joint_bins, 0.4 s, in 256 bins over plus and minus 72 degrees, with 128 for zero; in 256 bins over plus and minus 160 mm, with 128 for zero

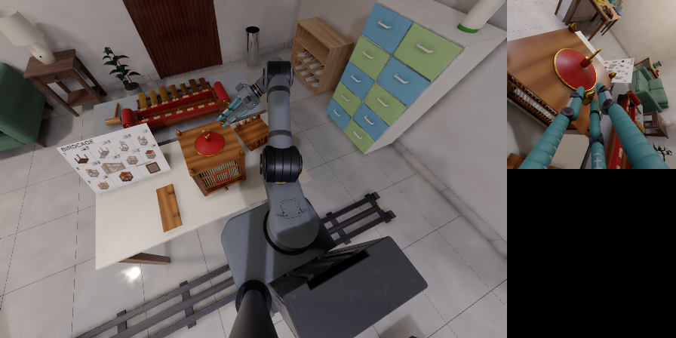R joints 13 11 66 66 17 106 -82, 632 26 333, -4 87 -49, -2 49 87, 29. Torso joints 866. Base. Camera 1 142 963, 45 -20 -87, -41 -91 0

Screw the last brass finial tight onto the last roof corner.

128 128 133 126 129 126 127 53 128 128 128 128
